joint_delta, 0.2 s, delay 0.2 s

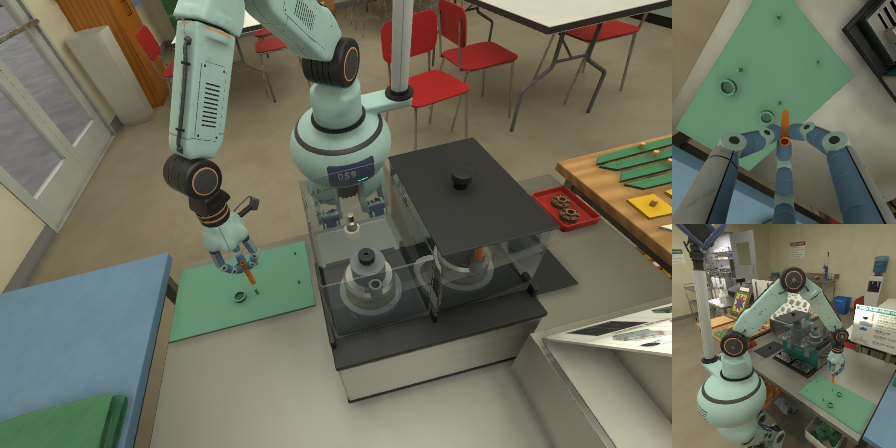R joints 41 35 104 10 35 -60, 355 -328 859, 1 0 -100, 98 20 0, 8, tips 0 -12 147, 12 6 146, -9 5 147. Torso joints 269. Base. Camera 868 -132 1418, -71 5 -70, 21 97 -15

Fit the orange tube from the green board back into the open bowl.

R443403473468617616492t500508496i491495495m510494494 B500500500
